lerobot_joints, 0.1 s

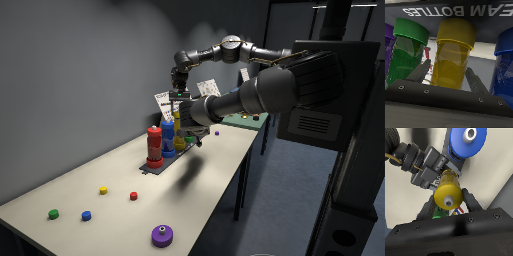R joints 102 -1 -131 50 -65 35 -160, 668 -139 210, -1 0 -100, 83 55 -1, 62. L joints 66 -8 -112 61 2 -52 103, 673 -141 92, 86 -29 -43, 32 95 -1, 84. Torso joints 801. Base. Camera 67 802 537, 45 -82 -34, -87 -49 4
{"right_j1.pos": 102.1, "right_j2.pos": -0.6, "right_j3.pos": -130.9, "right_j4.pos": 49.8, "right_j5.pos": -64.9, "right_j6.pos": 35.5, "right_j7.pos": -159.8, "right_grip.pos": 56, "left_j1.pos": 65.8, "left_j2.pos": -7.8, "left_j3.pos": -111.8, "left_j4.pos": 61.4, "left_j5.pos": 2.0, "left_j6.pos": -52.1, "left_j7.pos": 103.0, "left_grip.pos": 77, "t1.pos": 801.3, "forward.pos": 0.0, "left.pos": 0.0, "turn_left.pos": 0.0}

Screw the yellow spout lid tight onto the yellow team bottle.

{"right_j1.pos": 101.6, "right_j2.pos": -0.1, "right_j3.pos": -130.5, "right_j4.pos": 50.7, "right_j5.pos": -64.1, "right_j6.pos": 33.9, "right_j7.pos": -159.6, "right_grip.pos": 41, "left_j1.pos": 65.9, "left_j2.pos": -7.7, "left_j3.pos": -111.6, "left_j4.pos": 61.5, "left_j5.pos": 1.9, "left_j6.pos": -52.1, "left_j7.pos": 103.0, "left_grip.pos": 77, "t1.pos": 801.3, "forward.pos": -0.1, "left.pos": 0.0, "turn_left.pos": 0.0}
